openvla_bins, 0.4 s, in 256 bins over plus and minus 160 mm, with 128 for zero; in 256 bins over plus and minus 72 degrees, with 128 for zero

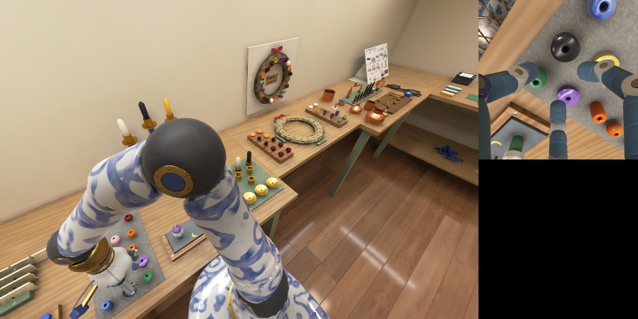R -318 340 530, 0 72 70, -75 -46 47, 43, tips 0 -30 146, 26 15 147, -26 15 146. Base. Camera 682, 0 -72 -69

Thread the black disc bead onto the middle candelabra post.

120 139 124 128 134 133 78 128 128 128 128 128 128 128 128 128 128 128 128
